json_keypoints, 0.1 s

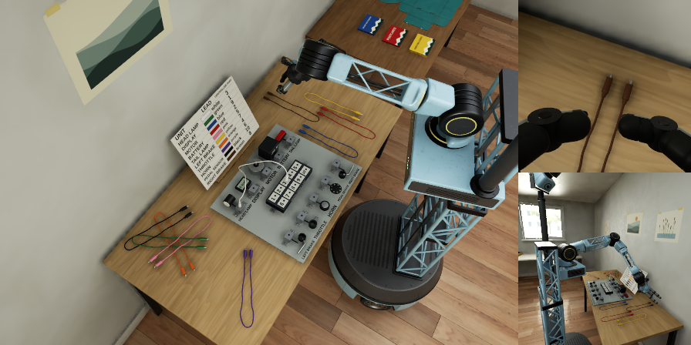R 734 -357 132, 59 -1 -81, -1 -100 0, 23, tips 0 -24 158, 30 125 157, 0 22 160, -30 123 159. Base. Camera 467 1057 1657, 13 -51 -85, -97 -26 0
{"arm": {"points": [663.0, -356.7, 229.1, 734.0, -335.8, 132.2, 733.5, -378.8, 132.2], "thumb": [0.0, -24.3, 157.9], "index": [30.3, 124.5, 157.1], "middle": [0.0, 22.1, 159.6], "ring": [-30.3, 122.8, 158.7]}, "base": [0.0, 0.0, 0.000]}

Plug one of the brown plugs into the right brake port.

{"arm": {"points": [673.0, -336.9, 180.9, 753.0, -336.4, 89.0, 745.4, -378.7, 92.2], "thumb": [0.0, -24.3, 158.2], "index": [30.3, 124.8, 157.4], "middle": [0.0, 22.0, 159.7], "ring": [-30.3, 125.4, 156.3]}}
